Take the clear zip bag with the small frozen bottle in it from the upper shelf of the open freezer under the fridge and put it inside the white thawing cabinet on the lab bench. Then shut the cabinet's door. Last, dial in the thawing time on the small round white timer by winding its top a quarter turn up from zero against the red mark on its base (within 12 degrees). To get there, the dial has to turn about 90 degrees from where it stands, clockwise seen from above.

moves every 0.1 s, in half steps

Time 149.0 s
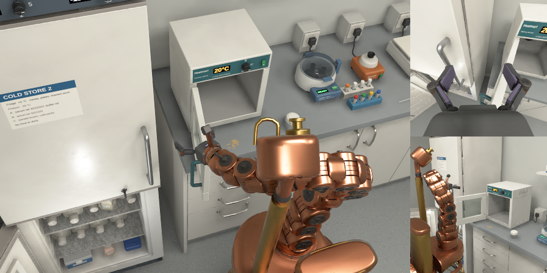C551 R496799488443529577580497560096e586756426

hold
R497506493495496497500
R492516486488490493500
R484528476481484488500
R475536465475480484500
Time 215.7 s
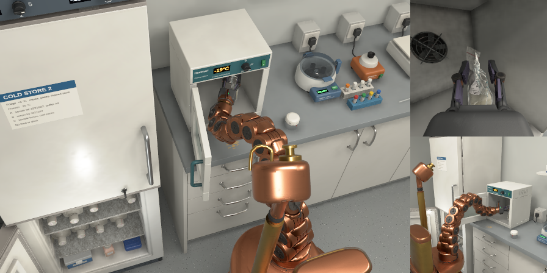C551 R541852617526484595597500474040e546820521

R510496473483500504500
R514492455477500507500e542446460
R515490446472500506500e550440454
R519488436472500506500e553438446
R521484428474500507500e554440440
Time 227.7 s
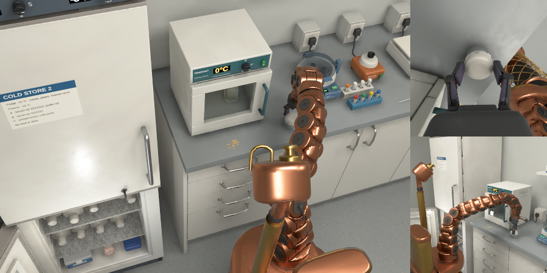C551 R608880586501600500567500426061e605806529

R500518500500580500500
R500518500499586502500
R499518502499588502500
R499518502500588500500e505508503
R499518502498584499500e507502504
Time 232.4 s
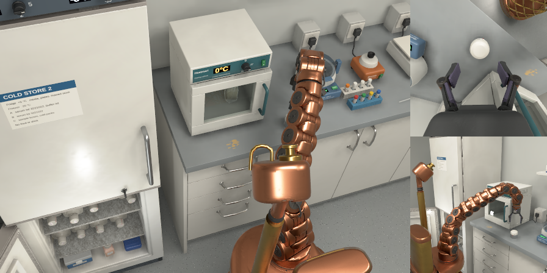C551 R608857587500600500442500419078e599796530

done
